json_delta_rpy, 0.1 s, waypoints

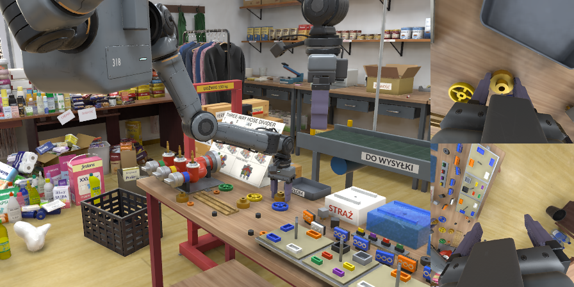R 529 -78 453, 0 0 -100, 0 -100 0, 94. L 392 569 16, 0 0 -100, 91 -41 0, 49. Base. Camera 539 -876 606, -26 93 -25, 96 27 -2

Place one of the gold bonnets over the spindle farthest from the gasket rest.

{"right": {"position": {"x": -0.1, "y": -0.1, "z": -0.1}}, "left": {"position": {"x": -0.4, "y": -0.7, "z": 0.3}, "rotation": {"roll": 0.0, "pitch": 0.1, "yaw": -0.5}, "grip": 0.41}, "base": {"forward": 0.1, "left": 0.0, "turn_left": 0.0}}
